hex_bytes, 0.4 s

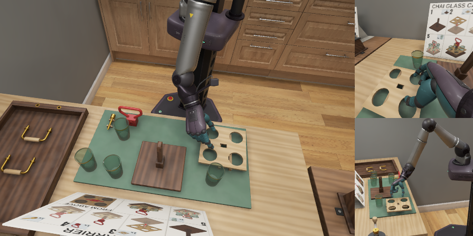R 156 658 422, 59 80 -11, -18 0 -98, 40, tips 15 9 124, 15 84 125, 6 44 74, -10 40 66, -21 39 60. Camera 734, 4 79 61, 100 -5 0

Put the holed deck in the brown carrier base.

7537FA94580B8028019988018288008007E1800800800800800800800800800800
